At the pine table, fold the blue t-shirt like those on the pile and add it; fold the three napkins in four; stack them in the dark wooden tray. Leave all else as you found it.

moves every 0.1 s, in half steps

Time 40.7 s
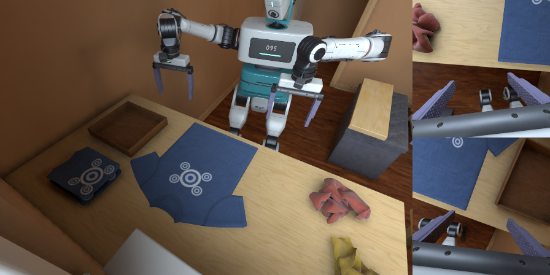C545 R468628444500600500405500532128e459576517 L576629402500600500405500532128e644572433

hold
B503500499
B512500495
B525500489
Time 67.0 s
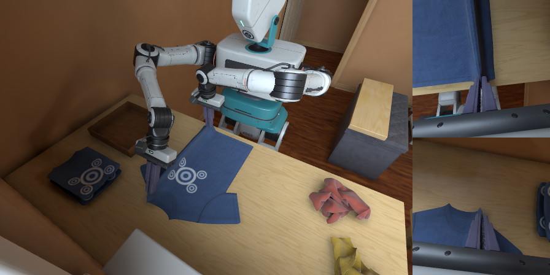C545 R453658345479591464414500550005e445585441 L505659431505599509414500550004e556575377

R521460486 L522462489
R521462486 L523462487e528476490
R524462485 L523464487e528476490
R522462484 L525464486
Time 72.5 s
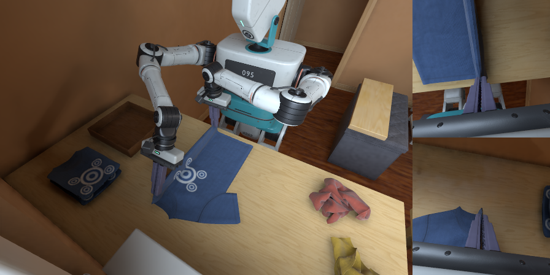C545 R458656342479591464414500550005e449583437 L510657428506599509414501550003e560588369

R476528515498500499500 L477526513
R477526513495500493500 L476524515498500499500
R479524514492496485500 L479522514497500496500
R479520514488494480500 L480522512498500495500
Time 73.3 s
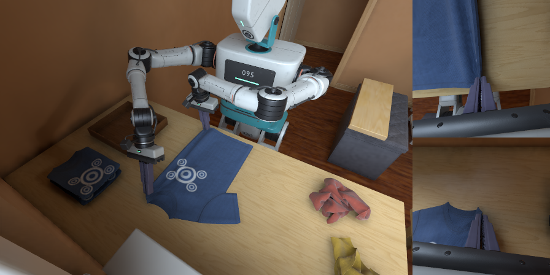C545 R449666348501587451414526544005e434593453 L501667433512599506414507551003e548592378

R493508505494498490500 L491508504498500499500
R494504503497500494500 L494504503498500499500
hold
hold
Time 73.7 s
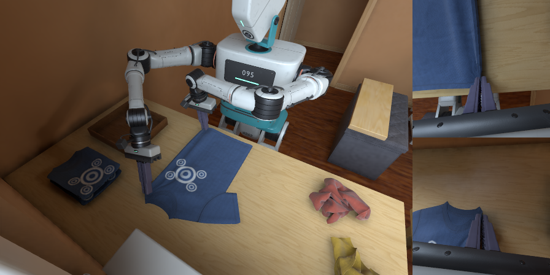C545 R448666349505586449415530543005e432596456 L500668434513599505414509551003e546593380

hold
R500500500500500500520 L500500500500500500522
R500498500500500500540 L500500500500500500540
L500500500500500500540
R497496501500500500540 L499498502500500500540
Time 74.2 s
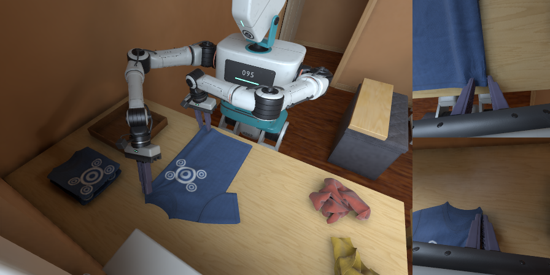C545 R448666349505586449415530543012e433596456 L500668434513599505414509551042e546593380

R496494503500500500540 L496498503
R494494503500500500527 L494498503
R493494505 L493496505
R490494506 L493494505e495508504
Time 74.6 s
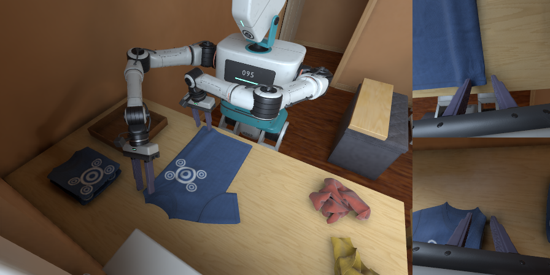C545 R447665349505586449415530543045e432595457 L498667435513599505414509551049e546593382

R492490507 L494496503e496510503
R493490505 L497498501e496506503
R495492502
hold
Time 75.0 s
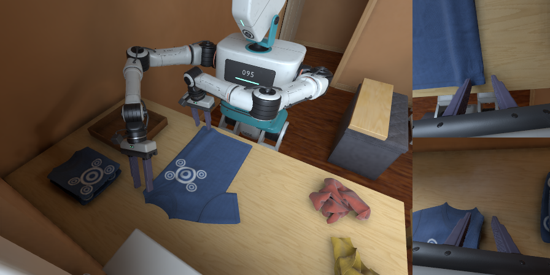C545 R445663350505586449415530543050e431595458 L498666435513599505414509551049e545594382

R500500500
hold
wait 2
R507494495502500505500 L505490496501500503500
R517486489504502509500 L514482491502500505500
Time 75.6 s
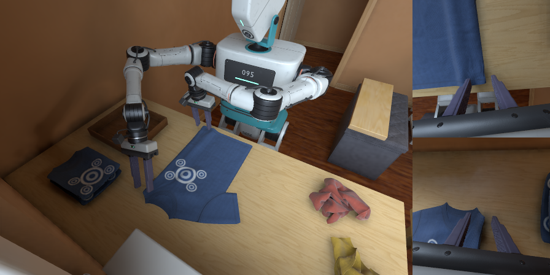C545 R446662350503587450414528543050e432594457 L498665435511599505414507551049e546594381

R533480481509504514500 L527474483504500509500
R543480475510504519500 L538472475508500511500
R553488469509504516500 L546482468
R558496468508504511500 L552494466
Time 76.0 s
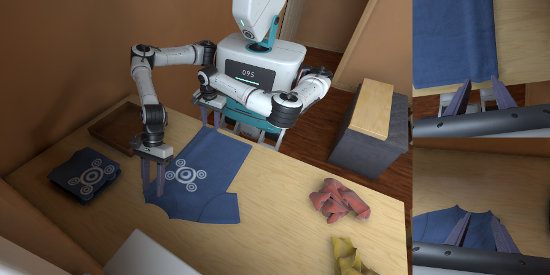C545 R457659344491589456413514547050e440588446 L508660429505599509414500551049e556592371

R558500468506502510500 L555498468
R559500466506502510500 L558500468
R559500466506502510500 L557500465
R559502466504502509500 L557500465
